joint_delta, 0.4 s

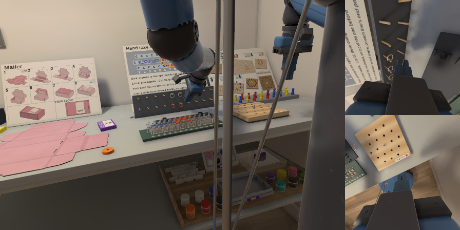R joints -5 -2 119 -1 -109 5, 435 -187 163, 14 0 -99, 0 -100 0, 2. L joints -19 13 74 -34 -59 -47, 621 140 72, 61 30 -74, -74 -12 -66, 5. Torso joints 755. Base. Camera -223 172 250, 96 4 -28, 2 -100 -8

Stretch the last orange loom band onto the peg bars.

R500500500500500500504 L505507482500512502507 B500500500
